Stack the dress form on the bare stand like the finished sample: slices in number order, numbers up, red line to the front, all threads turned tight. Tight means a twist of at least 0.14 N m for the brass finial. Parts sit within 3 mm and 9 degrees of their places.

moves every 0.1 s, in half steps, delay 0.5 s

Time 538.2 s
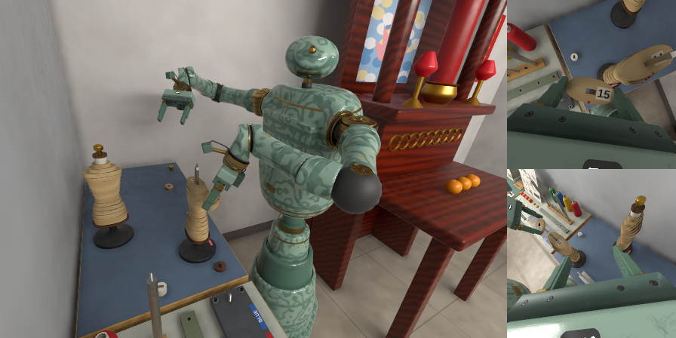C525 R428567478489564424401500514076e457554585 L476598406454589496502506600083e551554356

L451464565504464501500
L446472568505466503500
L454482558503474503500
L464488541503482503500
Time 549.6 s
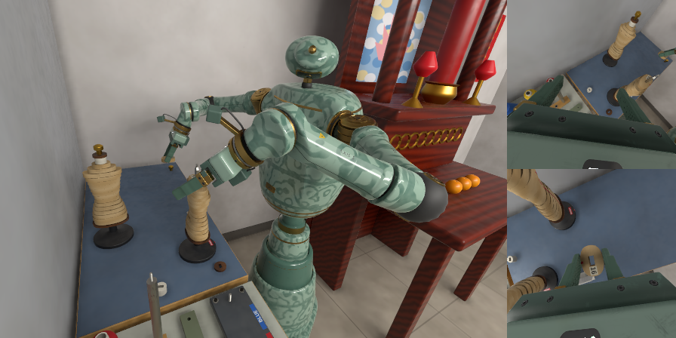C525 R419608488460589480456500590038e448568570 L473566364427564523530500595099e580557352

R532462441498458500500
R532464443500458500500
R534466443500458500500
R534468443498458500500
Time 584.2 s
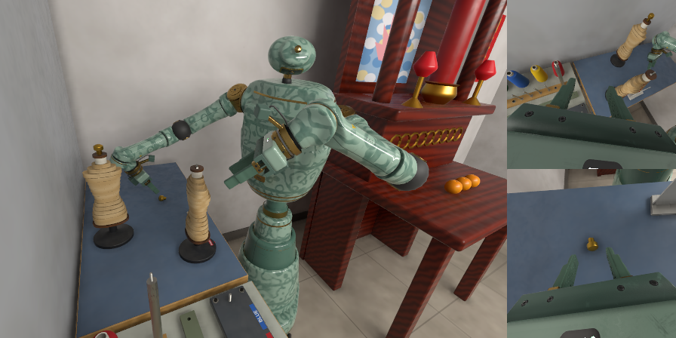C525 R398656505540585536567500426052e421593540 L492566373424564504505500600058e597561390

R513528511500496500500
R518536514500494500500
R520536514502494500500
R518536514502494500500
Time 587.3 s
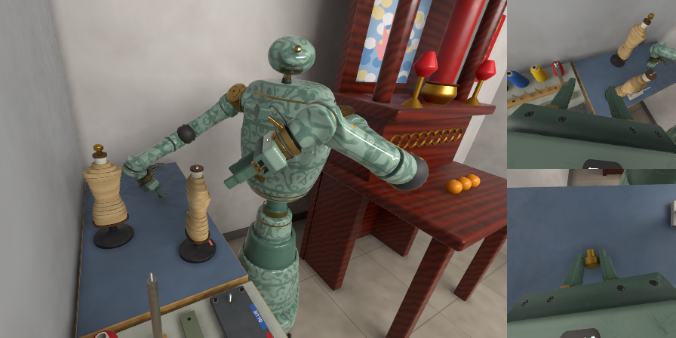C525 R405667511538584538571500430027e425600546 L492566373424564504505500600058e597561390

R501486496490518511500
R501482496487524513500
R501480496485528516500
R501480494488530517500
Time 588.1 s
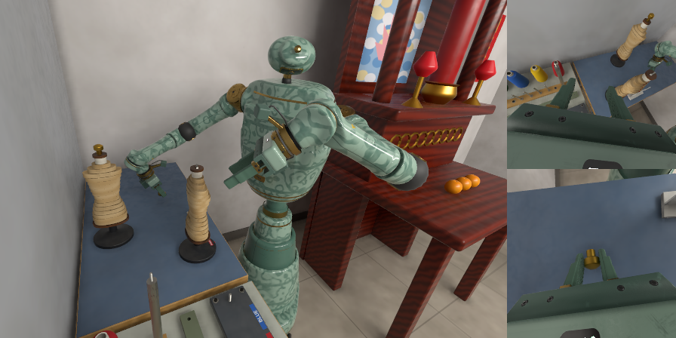C525 R405664510534591525559500419027e425598556 L492566373424564504505500600058e597561390

R499486496492530520500
R497488497494530520500e509498531
R498490499495528522500
R498492499497528523500
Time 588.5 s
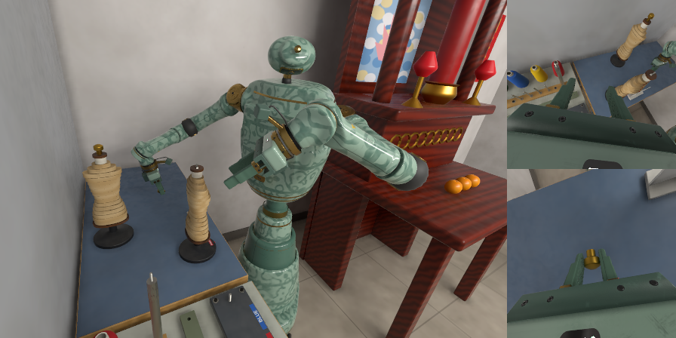C525 R405660509523597511540501408027e425596566 L492566373424564504505500600058e597561390

R498494499497530521500
R498496500499530521500
R498498500501530522500
R498500500503530522500
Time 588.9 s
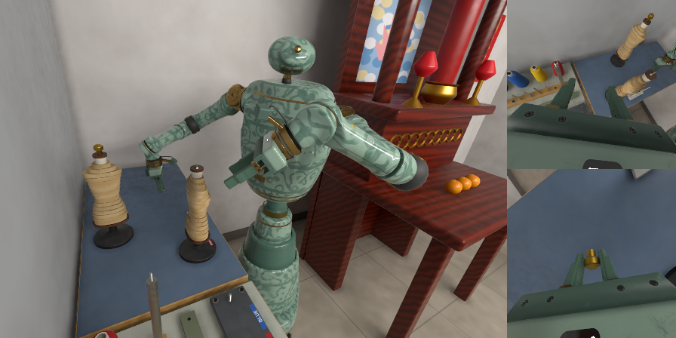C525 R404658508509600502518501402027e427595573 L492566373424564504505500600058e597561390

R498502500503530522500
R499504502503528522500
R499504502505530521500
R499506502507530521500
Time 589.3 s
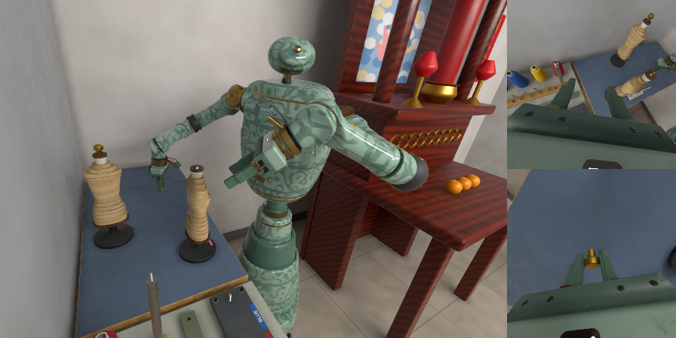C525 R403657508493600501495501400027e428594576 L492566373424564504505500600058e597561390

R499508502509530521500
R499510504509528521500
R499510504509528521500
R499512504511528522500
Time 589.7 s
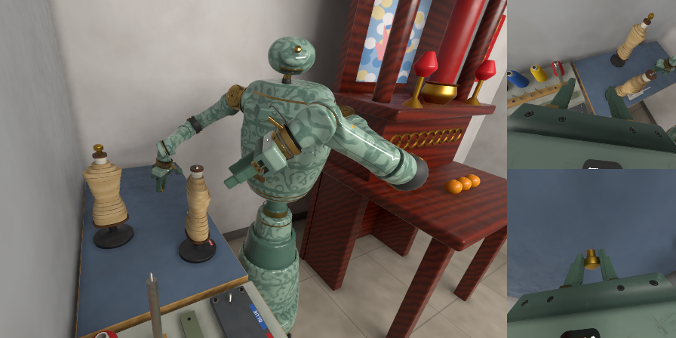C525 R403658508478597508472501404027e429597575 L492566373424564504505500600058e597561390

R501512504515528521500e522536460
R501512506515528521500
R501512506515526519500
R501508504514520515500
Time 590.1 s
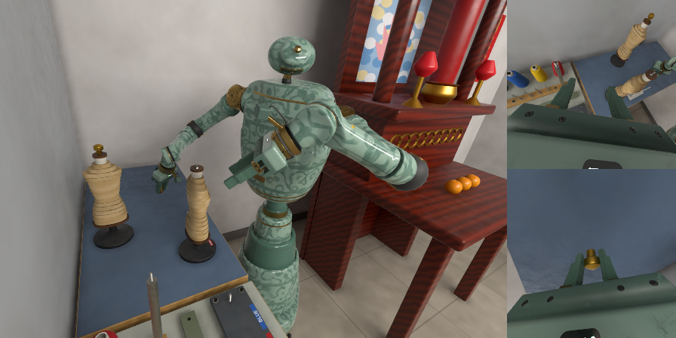C525 R402660509466592520452501412027e431602569 L492566373424565504505500600058e597561390

R501504504511512512500
R500502502506506507500
R500502502503504503500
hold
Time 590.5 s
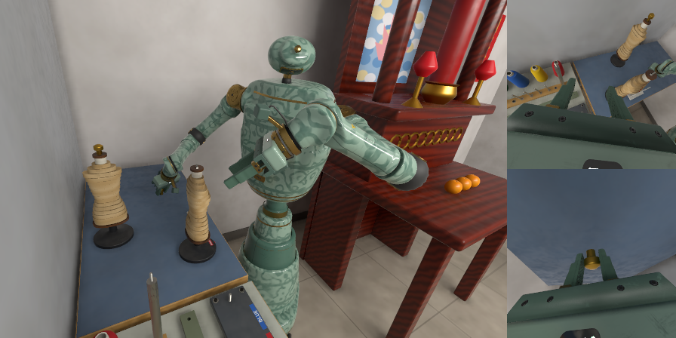C525 R402663510459583537434502424027e435609561 L492566373424565503505500600058e597561390

hold
hold
R500506502
R500512502
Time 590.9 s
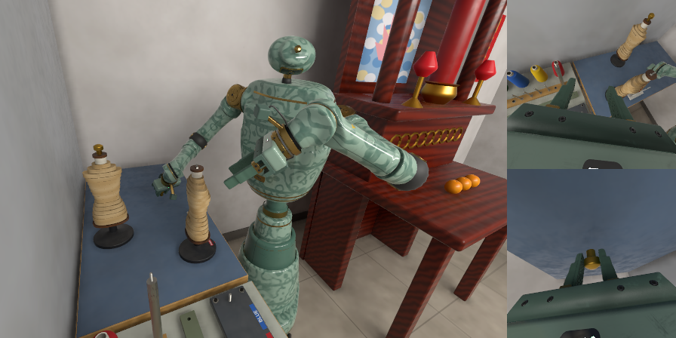C525 R402664510457578545429502429027e437611557 L492566373424564504505500600058e597561390

R500516500
R502516500
R502516500
R500516500
R500516500
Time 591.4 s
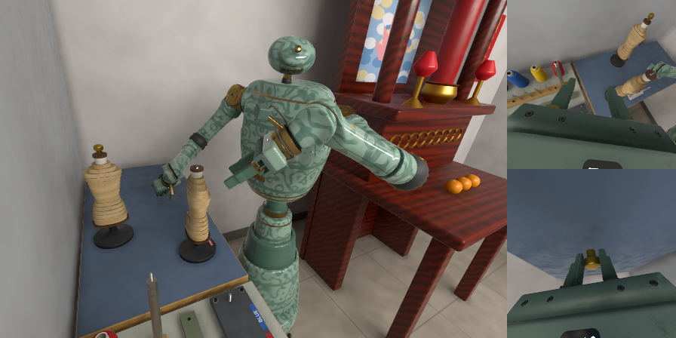C525 R402665510457578545429502429027e437611557 L492566373424564504505500600058e597561390

R500514500500500500522
R500508500
hold
hold
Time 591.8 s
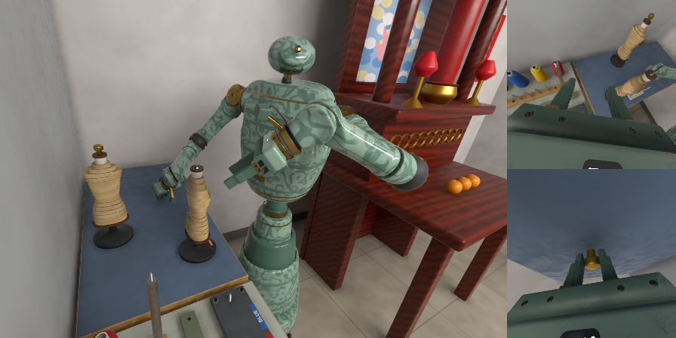C525 R402669510457578545429502429027e437612556 L492566373424564504505500600058e597561390

hold
hold
R507488494
R514476489
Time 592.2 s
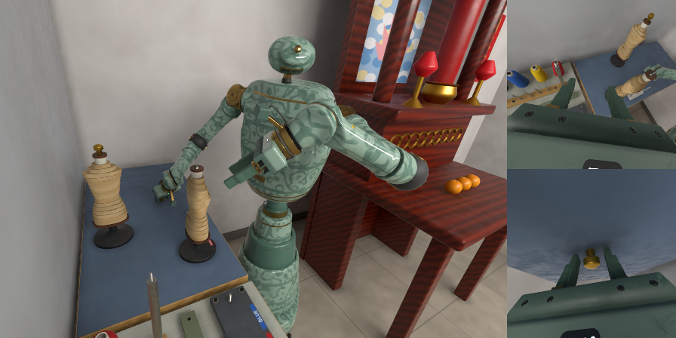C525 R402671510457578545429502429049e437612555 L492566373424564504505500600058e597561390

R517470484
R517470484
R515474484
R513478487
R508486492
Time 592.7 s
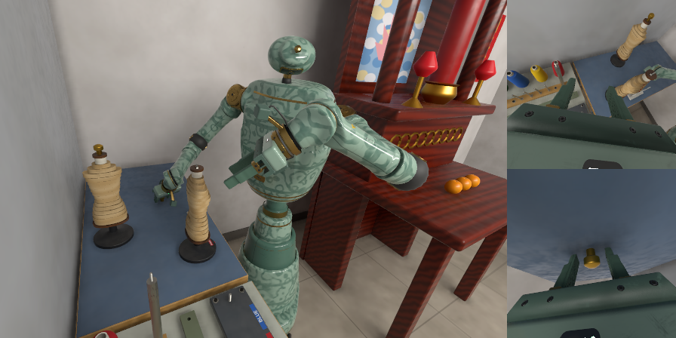C525 R403670509457578545429502429049e438612555 L492566373424564504505500600058e597561390

hold
hold
hold
R500496500494494493511
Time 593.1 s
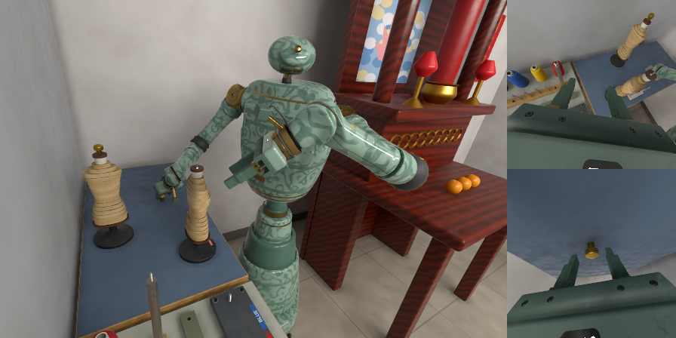C525 R407664506457579545429502429049e441615553 L492566373424564504505500600058e597561390

R500494500489488486500
R499492502486482483500
R499492502483478481500
R496488501485474479500
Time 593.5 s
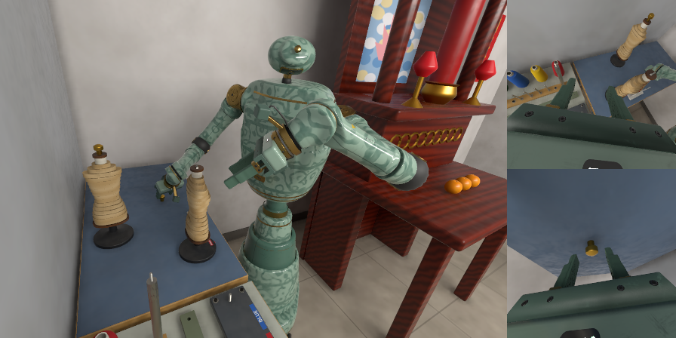C525 R407663505457578545429502429049e441615552 L492566373424564504505500600058e597561390

R496486501487472480500
R496486501488472482500
R495486503490470484500
R495488503492468485500
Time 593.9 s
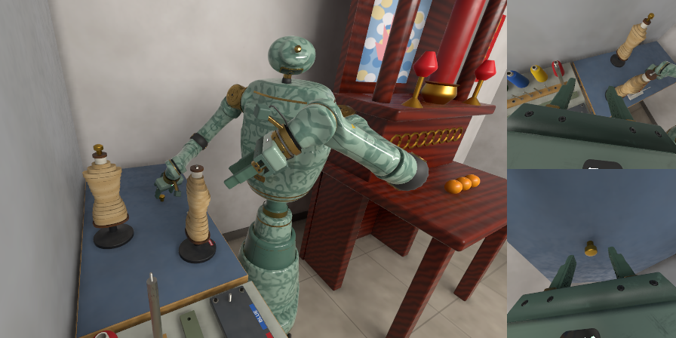C525 R407661505462587531439502421060e436610560 L492566373424564504505500600058e597561390

R495488503495468487500
R495490505497466488500
R495490505497466488500
R495492505497466488500
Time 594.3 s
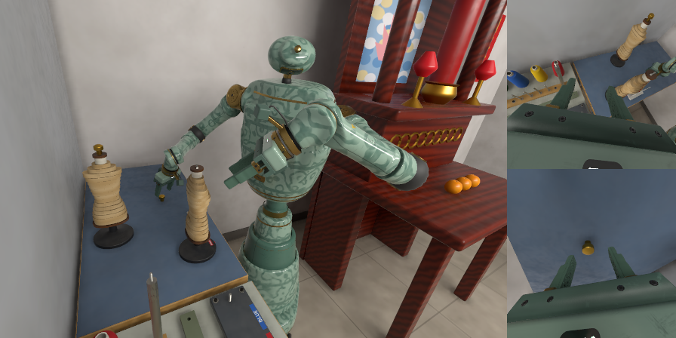C525 R406658505469594516458501409060e432604568 L492566373424564504505500600058e597561390

R495494505497468488500
R496496507497468486500
R497496507499468486500
R497498507501468485500
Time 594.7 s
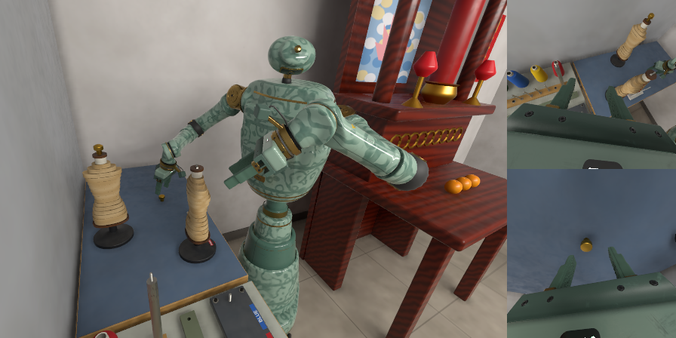C525 R405656506475597506482502402060e430598574 L492566373424564504505500600058e597561390

R496500507503468485500
R496500507502468483500
R497502507502470483500
R499502506503476487500
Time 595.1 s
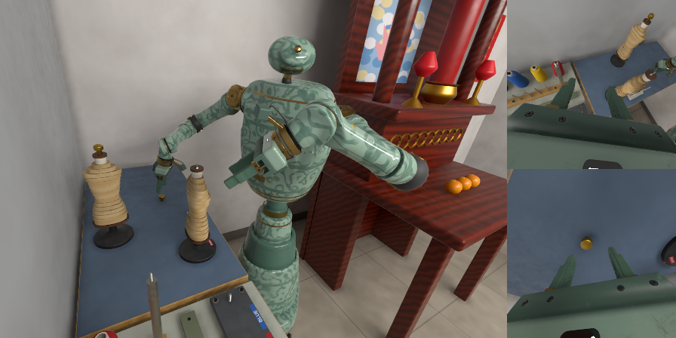C525 R404655507483599499507500400060e429594578 L492566373424564504505500600058e597561390

R499500504504484491500
R500500502503490495500
R500500502
hold
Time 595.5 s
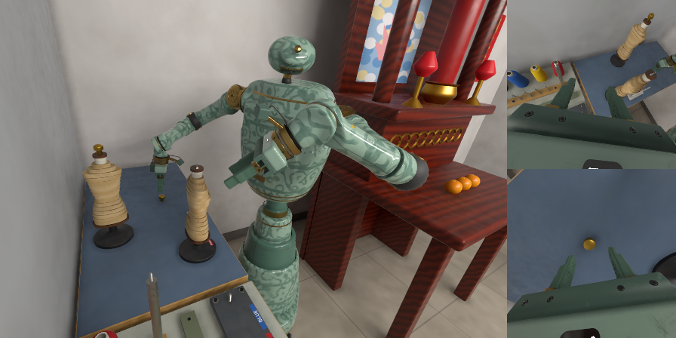C525 R403655509496600498530500405060e427592578 L492566373424564504505500600058e597561390

hold
hold
hold
R502524501
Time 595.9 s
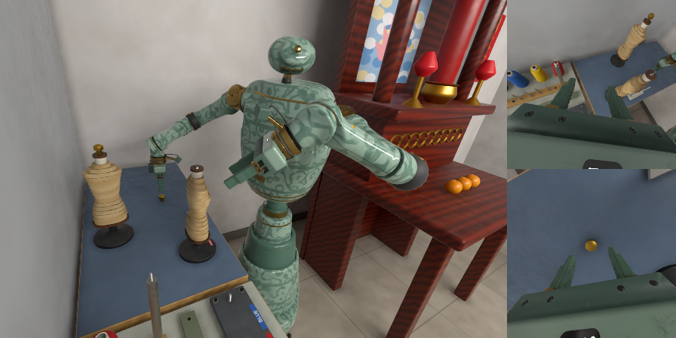C525 R403656509500600500539500408060e427592577 L492566373424564504505500600058e597561390

R504550501
R504562501
R502560501
R502546501
R502530501
R502514501e510512498
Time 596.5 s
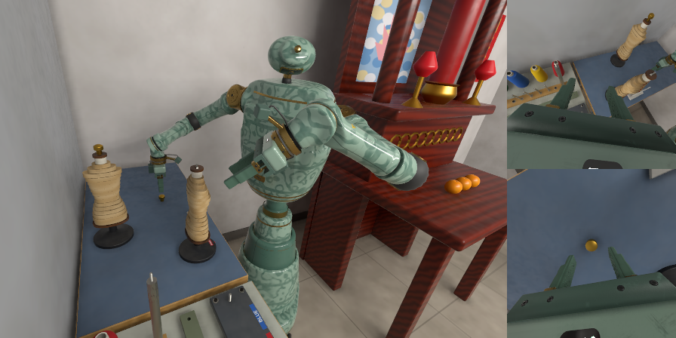C525 R403659509500600500538500408060e428594576 L492566373424564504505500600058e597561390

R500504500
hold
R500498500500500500464
hold
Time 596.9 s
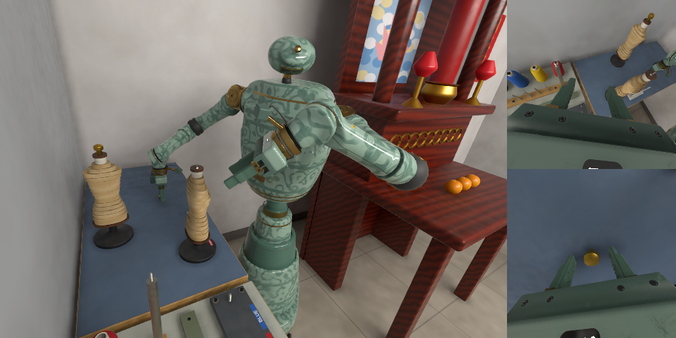C525 R404671510500600500538500408060e431599574 L492566373424565504505500600058e597561390

hold
hold
hold
R500498500500500500497
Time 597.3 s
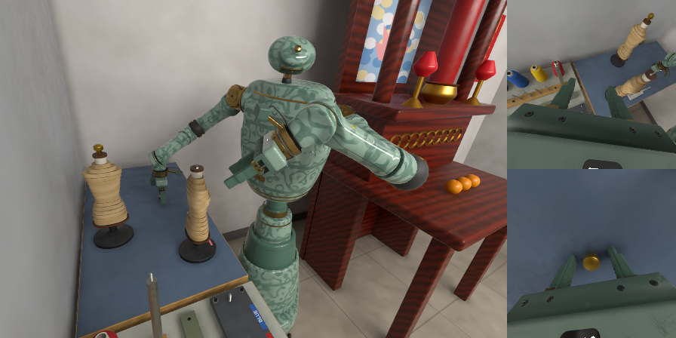C525 R404672510500600500538500408059e432600574 L492566373424564504505500600058e597561390

R500494500
R500484500
R500474500
R500472500
R500474502
R502484501
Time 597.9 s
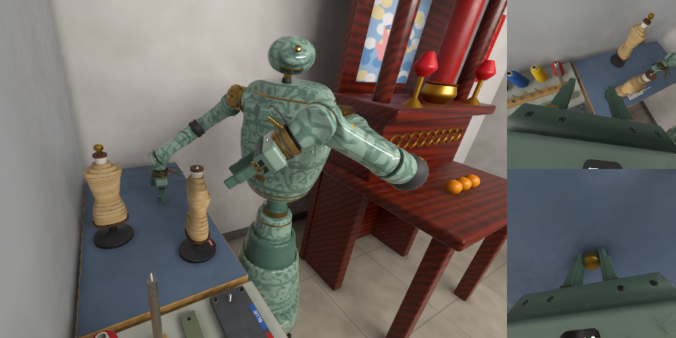C525 R404672510500600500538500408027e432600574 L492566373424564504505500600058e597561390

hold
hold
R500498500
R500492500 L500492502
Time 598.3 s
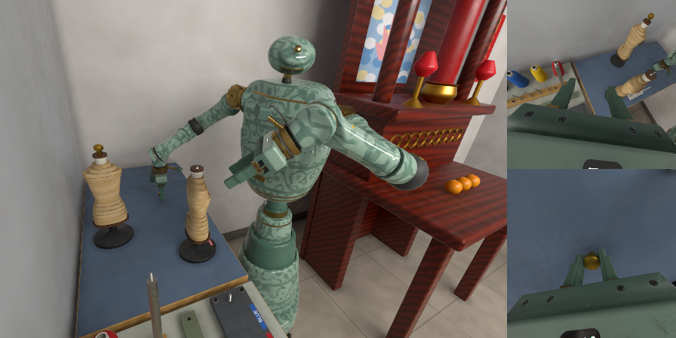C525 R404666510500600500538500408027e430597576 L492566373424564504505500600058e597561390

R500484500e494476501 L502482501e499488502
R500472500498500500500e494460501 L502472501e499478504
R500462500e496452501 L502464501e499468504
R500456502e496448501 L500456502e497462503
R500448502e494444501 L500448500e495456503
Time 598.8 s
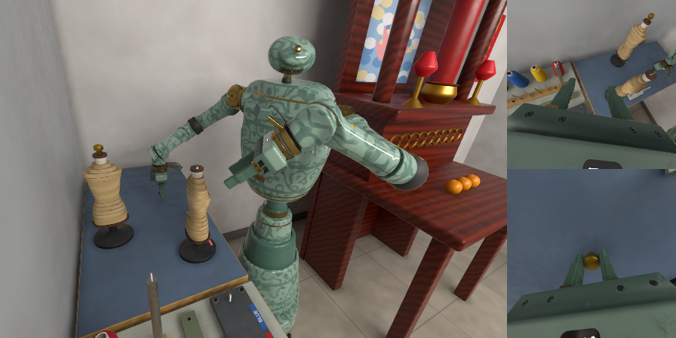C525 R404665510500600500538500408027e430597576 L492565373424564504505500600058e597560390

R500444500e494444501 L500446500e497454503
R500452500e498452499 L500452502e499458502
R500458500e500456498 L500458500e499462502
R502458500e500456498 L500458500e499462502
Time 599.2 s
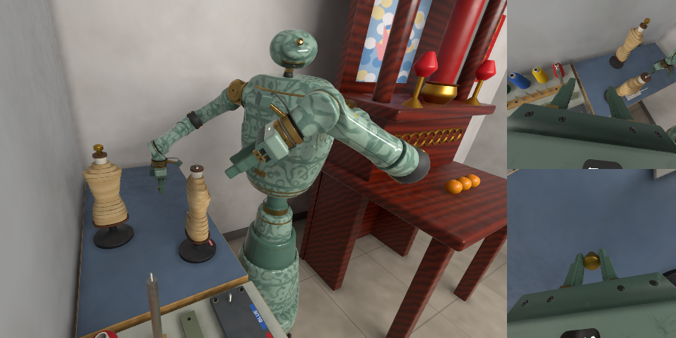C525 R404658510500600499538500408027e429587576 L492558373424564504505500600058e596554390

R500458500e500456500 L502460500e501462504
R500458502e500456500 L502458500e501460504
R502460501e500458498 L500460500e499460502
R500462500e500458498 L500462502e499462502
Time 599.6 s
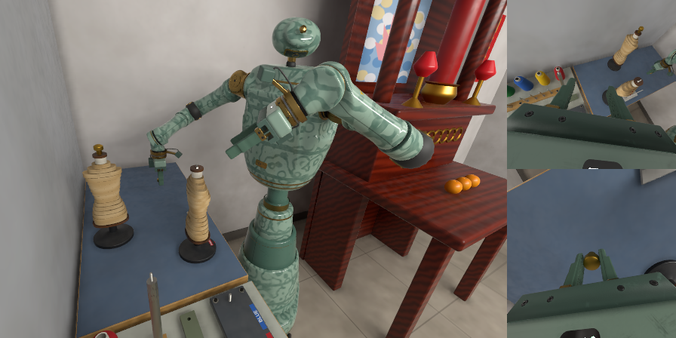C525 R404647510500600500538500408027e428576576 L492547373424564504505500600058e595545391

R500460500e500458498 L500460500e499462502
R500456500e500456500 L500458500e499460502
R500456502e500456500 L500456502e499460502
R500458502e500456498 L502458501e500460502
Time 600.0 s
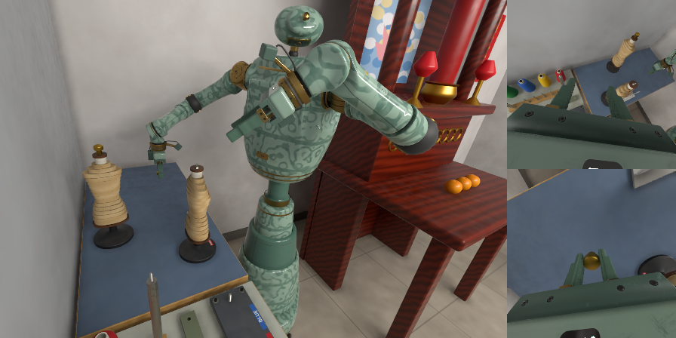C525 R404638510500600500538500408027e428566576 L492538373424564504505500600058e595536392

R500458500e500456498 L502460500e500460502
R500456500e500456498 L500460500e499460502
R502458500e500456498 L500460500e499460502
R502458500e498454499 L500458500e499458502
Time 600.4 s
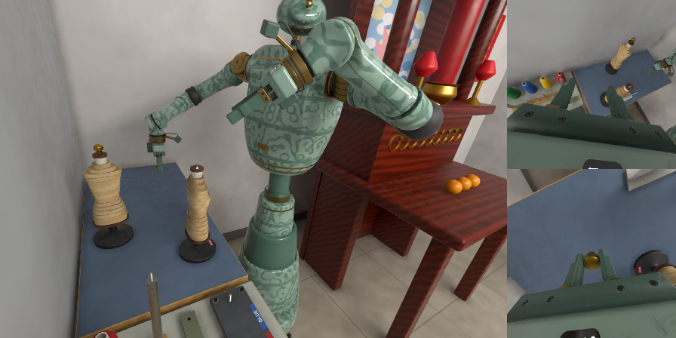C525 R404629510500600500538500408027e428557576 L492529373424564504505500600058e594527392

R500458500e498454499 L500458502e500460502
R499460502e500456498 L500460502e500462502
R500470502e501460496 L500470500e502464501
R502480501e499472496 L500478500e502476501
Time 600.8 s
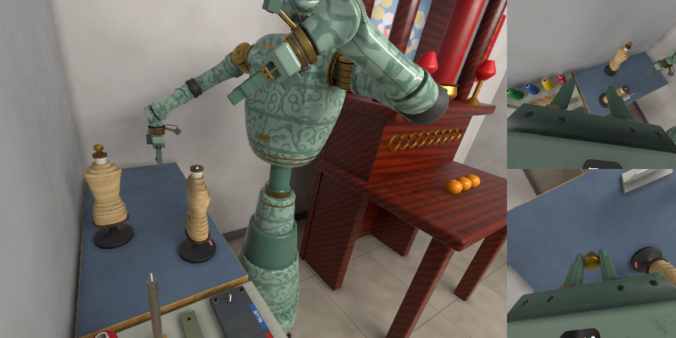C525 R404620510500600500538500408027e428547576 L492521373424565504505500600058e594519393

R502490500e498486499
hold
hold
hold
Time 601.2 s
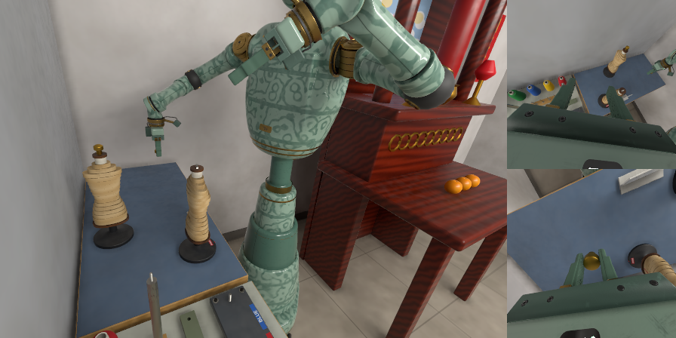C525 R404613510500600500538500408027e428538575 L492513373424564504505500600058e594510393

R508470490500490500500
R519448475500480500500
R534446453500470500500 L502498500
R549454435502464500500
R558462423502462500500
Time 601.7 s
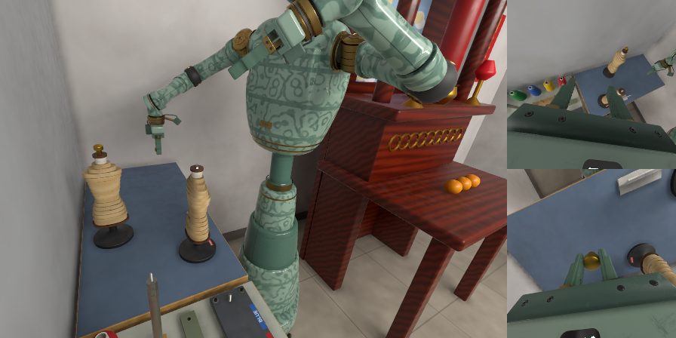C525 R404612510500600500538500408027e428536575 L492512373424565504505500600058e594509393

R561468418500464500500
R563472416500464498500
R563474416500464498500
R565476415500462500500
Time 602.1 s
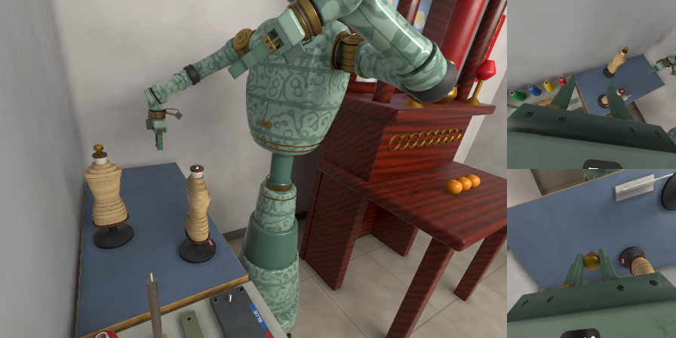C525 R409603502500600500553500415027e425535570 L492512373424565503505500600058e594509393

R565476415500462500500
R565474415500464500500
R563472416500464500500
R562470420500462498500
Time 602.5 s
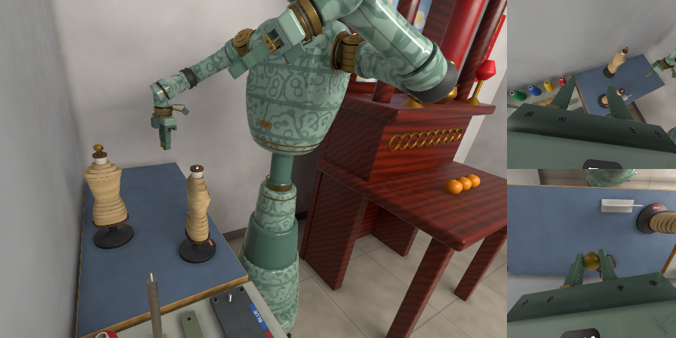C525 R422596484500600500575500433027e425539555 L492512373424565503505500600058e594509393

R562468420498462499500e529498413
R560468421498464500500
R560466421498464500500
R560464422500462500500
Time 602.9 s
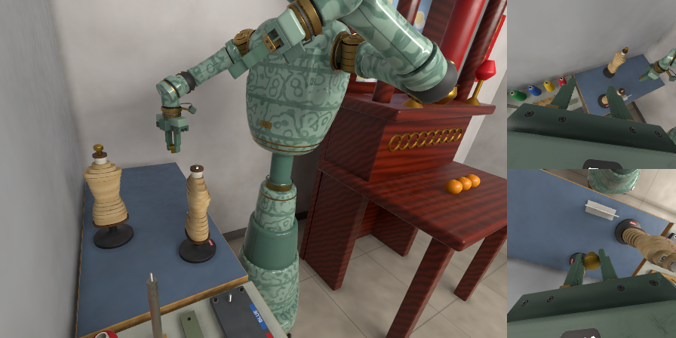C525 R436591466500600501590500456027e427540535 L492512373424565503505500600058e594509393

R555466428500464500500
R546472440498472500500
R533480457498480500500
R518488479498488500500
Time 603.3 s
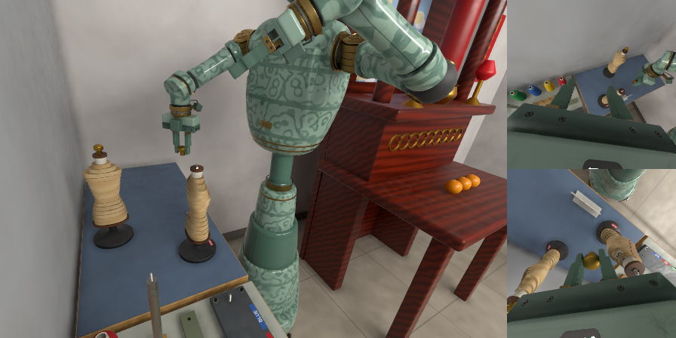C525 R448584448500600500599500483027e434538516 L492512373424565503505500600058e594509393

hold
R500498500
hold
hold
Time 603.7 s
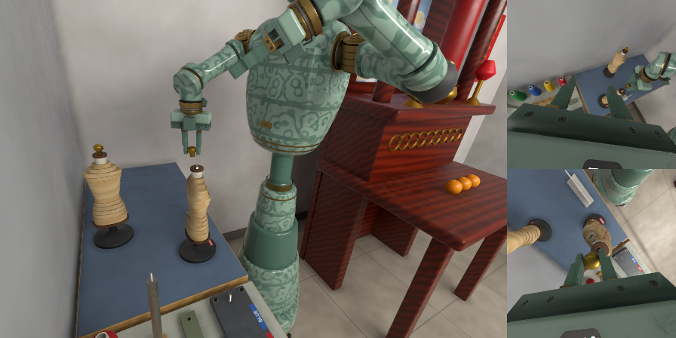C525 R459578433500600501600500507027e442533502 L492512373424565504505500600058e594509393

hold
hold
hold
hold
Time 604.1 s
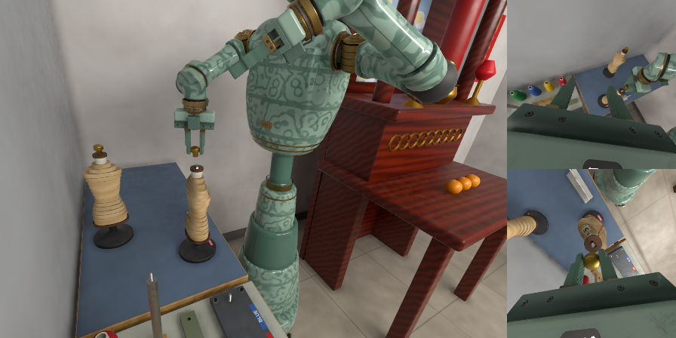C525 R461577432500600500599500511027e443533501 L492512373424565504505500600058e594509393

hold
R499498502
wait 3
R504514507
R507530513
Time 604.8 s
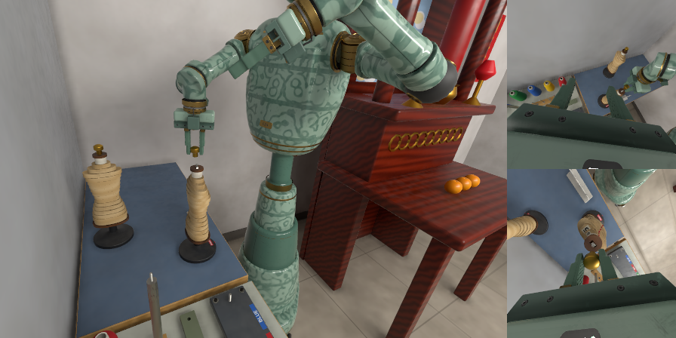C525 R461577432500600500599500511027e443533501 L492512373424565504505500600058e594509393

R505530511
R501522504
R500518500
R500516500
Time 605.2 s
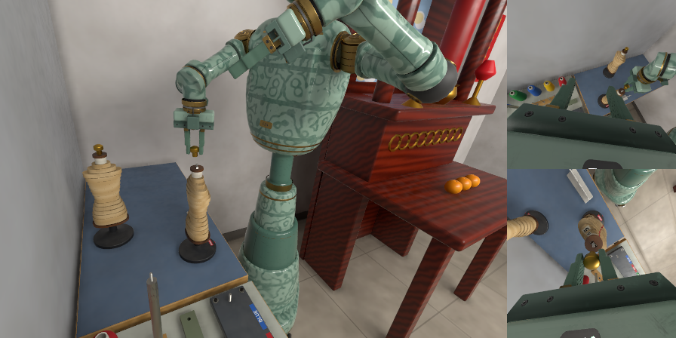C525 R461578432500600500599500511027e443534502 L492512373424564504505500600058e594509393

R502510501
hold
R499498502500500500506
R499498502500500500505
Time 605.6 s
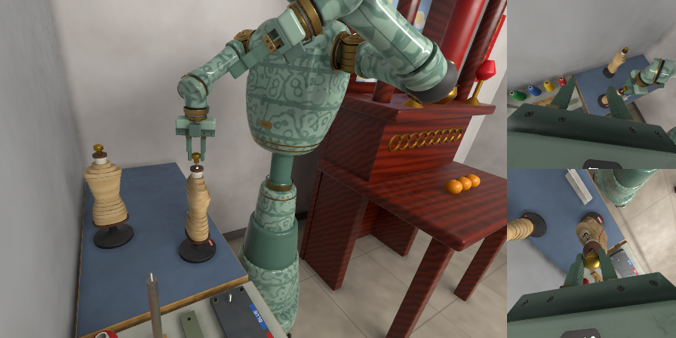C525 R461584433500600500599500511027e444537503 L492512373424565504505500600058e594509393

hold
hold
hold
R498498500500544500500e504502499
R499498502500586500500
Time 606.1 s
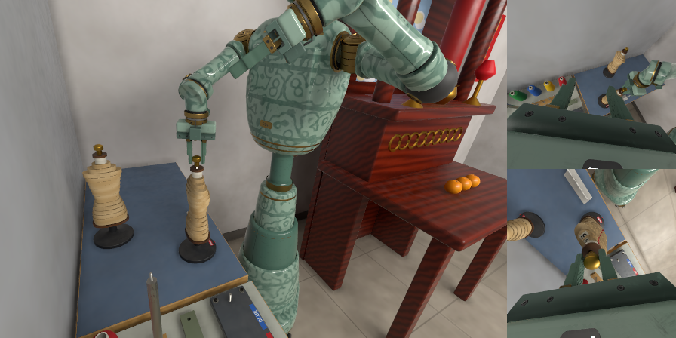C525 R462586433500600500599500511027e444538503 L492512373424564504505500600058e594509393

R499498502500604500500
R498498500500604500500
R498498500500606500500
R497498503500606502500
R496498501500606502500
R498500500500604502500
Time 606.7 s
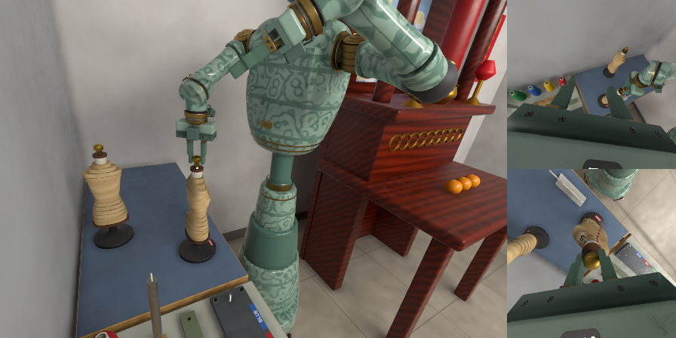C525 R462586433500600500596500471027e444538503 L492512373424564504505500600058e594509393

R499500502500604502500e498496499
R497498503500604500500
R497500503500606500500
R497500503500606500500
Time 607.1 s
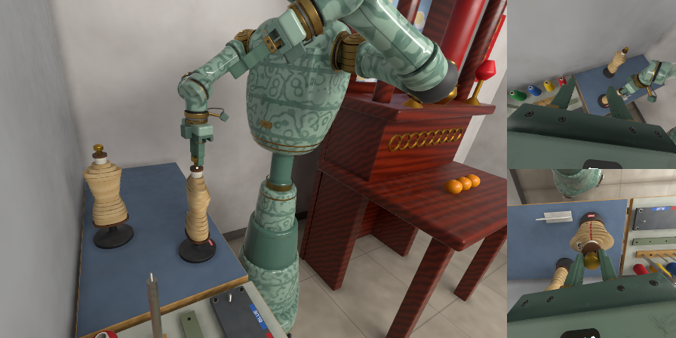C525 R462586433501600500548500412027e443536503 L492512373424564504505500600058e594509393

R497500503500604502500
R497500503500604502500e498496499
R497500503500604500500
R497500503500604500500
